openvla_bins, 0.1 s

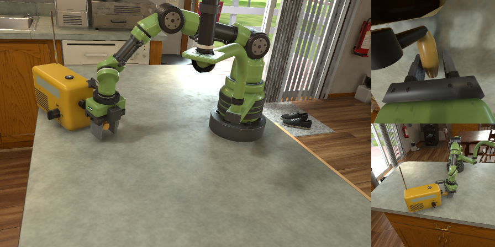R -230 18 854, -19 82 54, 66 -30 69, 40. Camera 458, 9 -88 -47

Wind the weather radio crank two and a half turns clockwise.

120 130 121 125 126 130 107
